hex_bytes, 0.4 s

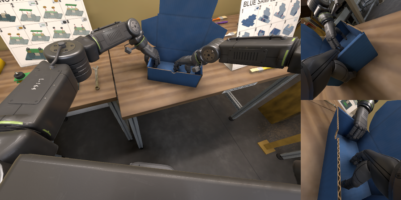R 158 452 455, 1 100 0, -68 0 74, 59, tips 12 4 105, 17 76 105, 3 77 105, -10 76 102, -23 76 91. L 7 449 503, 0 100 2, -98 0 21, 7, tips 13 -31 103, 17 -49 104, 4 -51 104, -10 -52 101, -24 -51 92. Base. Head 6 57. Camera 467, 0 84 54, 100 0 0

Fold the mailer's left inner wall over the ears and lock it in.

8008008008008008004608008008008008008008008008008008008008008008008047E97B7800800800FFF7F286B81E8017F280A800800800800800800800800800800800800800800
